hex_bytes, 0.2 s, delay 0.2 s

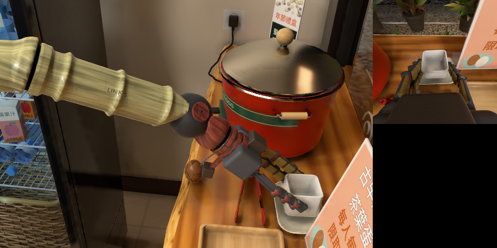R 221 591 608, 77 63 -5, -5 -1 -100, 67. Camera 649, 0 57 82, 100 0 0

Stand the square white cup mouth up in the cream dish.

7C17EB8228008008008DA
